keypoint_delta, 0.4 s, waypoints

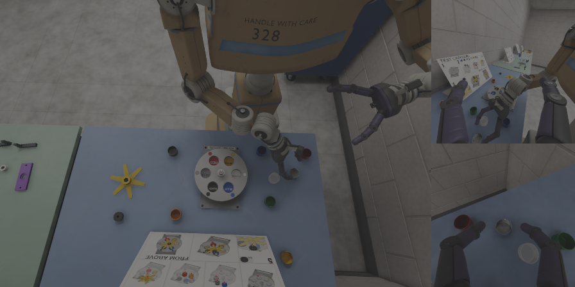R 291 759 189, 60 70 -38, -53 0 -85, 64, tips 0 -41 146, 0 40 147. L 332 481 260, -94 7 -33, -34 -17 93, 126, tips 0 75 146, 0 -74 147. Base. Camera 1630, 0 94 35, 100 0 0

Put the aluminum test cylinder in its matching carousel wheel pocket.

R501508499498499495502499503t500500500i500500500 L500500500500500501500500500 B500500500
